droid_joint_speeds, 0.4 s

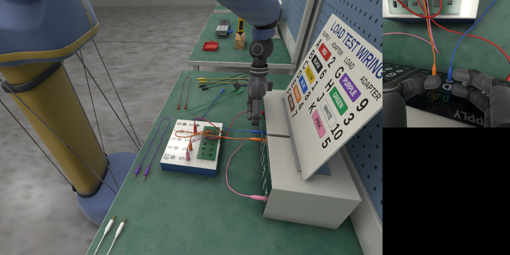R joints 92 27 -121 83 -72 -3 65, 839 -272 900, 0 -24 -97, 16 96 -24, 19, tips 0 -21 158, 15 20 160, -15 21 160. Torso joints 854. Base. Camera 640 -906 1416, -5 76 -65, 100 2 -5

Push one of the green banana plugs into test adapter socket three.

[0.32, -0.03, -0.06, 0.32, -0.02, 0.17, 0.09, 0.87, 0.000, 0.000, 0.000, 0.000, 0.000, 0.000, 0.000, 0.000, 0.000, 0.001, 0.000, 0.000, 0.002]
